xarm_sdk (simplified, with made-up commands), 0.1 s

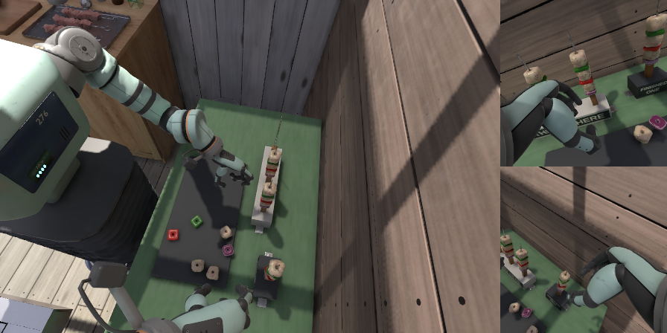R 546 -211 373, -8 41 -91, 98 18 0, 19, tips 13 17 104, 13 62 105, 5 36 62. L 506 49 152, 10 -41 -91, -97 -24 0, 25, tips 13 -13 91, 13 -65 91, 5 -37 63. Base. Camera 566 -230 751, -4 51 -86, 98 17 6
right.set_servo_cartesian([545.6, -211.1, 373.0, -179.8, -24.9, 100.1])
right.set_gripper_position(204)
right.move_thumb(12.9, 17.1, 104.2)
right.move_index(12.9, 61.5, 104.8)
right.move_middle(5.3, 36.5, 61.8)
left.set_servo_cartesian([505.8, 49.2, 151.6, -179.9, -25.1, -76.3])
left.set_gripper_position(268)
left.move_thumb(12.9, -13.0, 90.9)
left.move_index(13.4, -65.5, 91.4)
left.move_middle(5.3, -36.6, 62.9)
base.move(0.0, 0.0, 0.0)

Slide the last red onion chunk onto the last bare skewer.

right.set_servo_cartesian([545.3, -211.0, 373.1, -179.8, -24.9, 100.1])
right.set_gripper_position(206)
right.move_thumb(13.0, 16.9, 104.2)
right.move_index(13.0, 61.1, 104.8)
right.move_middle(5.3, 36.4, 61.1)
left.set_servo_cartesian([505.9, 8.8, 120.0, -180.1, -25.9, -73.0])
left.set_gripper_position(275)
left.move_thumb(13.0, -12.8, 90.9)
left.move_index(13.4, -65.7, 91.5)
left.move_middle(5.3, -36.7, 62.3)
base.move(0.0, -0.1, 0.0)
